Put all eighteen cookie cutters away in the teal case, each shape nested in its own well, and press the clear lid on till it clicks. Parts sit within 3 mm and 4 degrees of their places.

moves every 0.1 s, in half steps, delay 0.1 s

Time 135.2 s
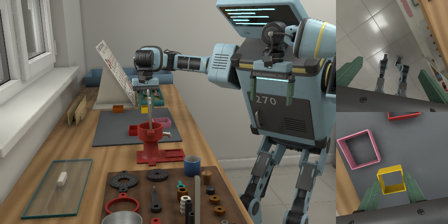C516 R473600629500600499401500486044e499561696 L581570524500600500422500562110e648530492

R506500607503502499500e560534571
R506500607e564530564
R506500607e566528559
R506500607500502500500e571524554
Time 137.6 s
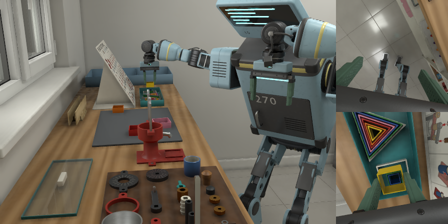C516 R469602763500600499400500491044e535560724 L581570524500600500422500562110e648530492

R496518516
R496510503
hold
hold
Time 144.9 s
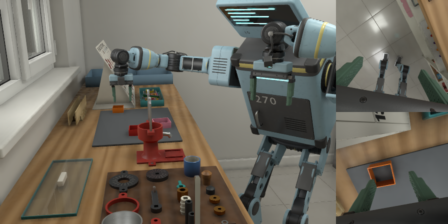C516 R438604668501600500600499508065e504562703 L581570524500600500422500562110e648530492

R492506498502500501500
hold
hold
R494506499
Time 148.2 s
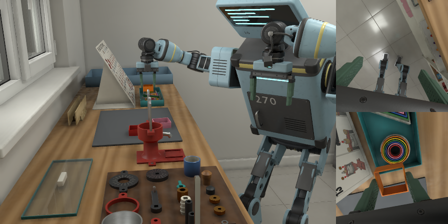C516 R471594703500600500600500508052e540566726 L581571524500600500422500562110e648530492

R501512608e525496508
R497514606e518498505
R494514607e508496502
R493514609e496490500
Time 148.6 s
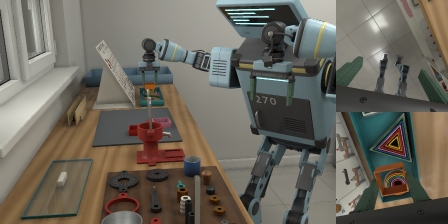C516 R471596726500600499600500509052e544565727 L581571524500600500422500562110e648530492

R491512610e484492496
R490512607e475496492
R490516603e465492489
R490518594502498501500e460484486
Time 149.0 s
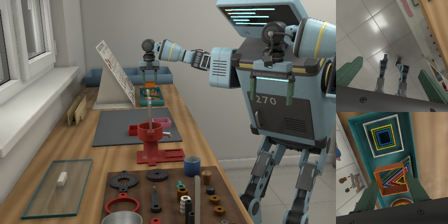C516 R470599750501600499600500508052e539563726 L581570524500600500422500562110e648530492

R492522572
R494524542
R495520518
hold
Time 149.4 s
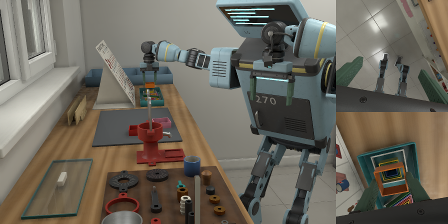C516 R469604764500600500600500509052e533562724 L581570524500600500422500562110e648530492

hold
hold
R500500500
R500506500
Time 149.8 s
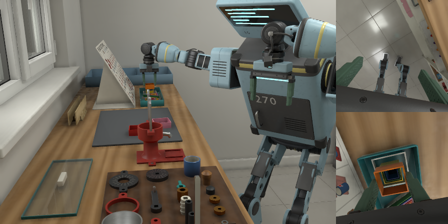C516 R469604764500600500600500509052e533562724 L581570524500600500422500562110e648530492

R500514500
R499520502
R499522502
R500522500
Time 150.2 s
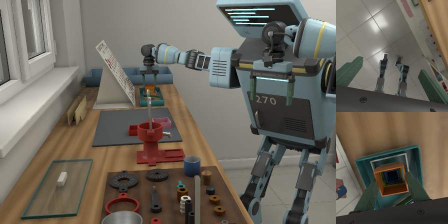C516 R469608764500600500600500509052e533564724 L581570524500600500422500562110e648530492

R500522500
R500520500
R500518500
R500514500
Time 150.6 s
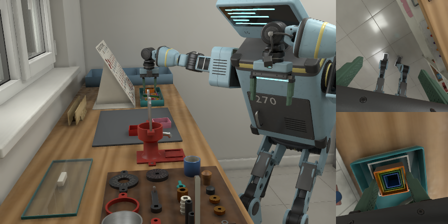C516 R469613764500600500600500509052e534566724 L581570524500600500422500562110e648530492

hold
hold
R500502500500500500510
R500502500500500500508
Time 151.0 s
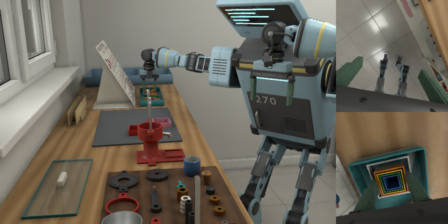C516 R469614764500600500600500509052e534566724 L581570524500600500422500562110e648530492

hold
hold
R500496500
R500486500
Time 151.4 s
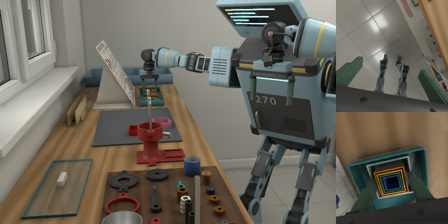C516 R469614764500600500600500509060e534566724 L581570524500600500422500562110e648530492

R500474496
R501462485
R505456469500498500513
R506468440500490500500
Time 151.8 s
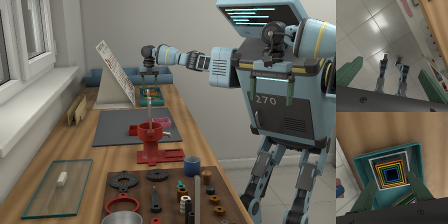C516 R469606760500600500600500510061e536564725 L581570524500600500422500562110e648530492

R508488414500482500500
R511498400500476500500
R511500391498474499500e534514508
R509500390498472499500
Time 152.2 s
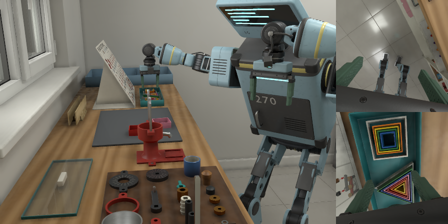C516 R471604740500600501597500526073e545568727 L581570524500600500422500562110e648530492

R509500390498470499500
R509500390498470499500
R507500391498472499500
R505500390498472499500
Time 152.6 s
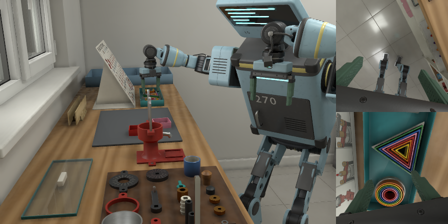C516 R473604713500600501588500548073e546570727 L581570524500600500422500562110e648530492

R505502390498470499500
R503502389498470499500
R500500390498472499500
R499498392498472499500e454490485
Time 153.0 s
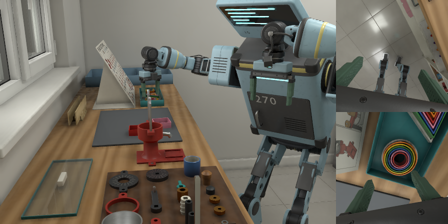C516 R473604692500600500577500564073e539571725 L581570524500600500422500562110e648530492

R499498392500470500500
R498500391500470500500
R495500392498472499500
R495500392498472499500
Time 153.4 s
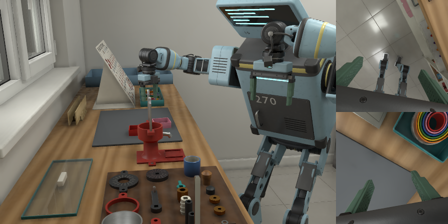C516 R472604669500600501561500579073e526568720 L581570524500600500422500562110e648530492

R494500393498472499500
R492498393499472502500
R490498392499472502500
R490500392498472499500
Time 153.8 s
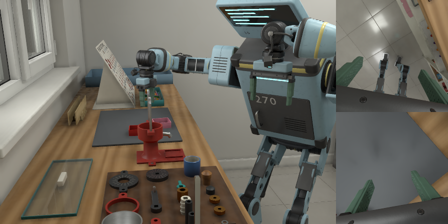C516 R471604645500600500542500591073e510565709 L581570524500600500422500562110e648530492

R490500393498472499500
R488500393500470500500
R485498393500470500500
R485498393500472500500
